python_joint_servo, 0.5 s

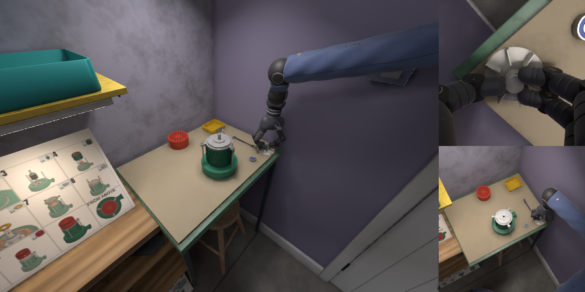R joints 122 44 -129 103 -70 18 59, 771 -348 33, 0 0 -100, 9 100 0, 13, tips 0 -18 157, 15 16 159, -15 18 160. Torso joints 523. Base. Head -8 36. Camera 142 -19 534, 80 -12 -59, -15 -99 0
arm.servo_j([2.135, 0.762, -2.253, 1.792, -1.225, 0.322, 1.037])
arm.gripper.move(0.013)
arm.move_thumb(0.000, -0.018, 0.157)
arm.move_index(0.015, 0.016, 0.159)
arm.move_middle(-0.015, 0.018, 0.160)
torso.move(0.523)
base.move(0.000, 0.000, 0.000)
head.move(-0.147, 0.632)

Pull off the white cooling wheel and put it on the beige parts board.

arm.servo_j([2.134, 0.762, -2.251, 1.791, -1.227, 0.324, 1.034])
arm.gripper.move(0.026)
arm.move_thumb(0.000, -0.024, 0.158)
arm.move_index(0.015, 0.025, 0.161)
arm.move_middle(-0.015, 0.024, 0.160)
head.move(-0.145, 0.632)
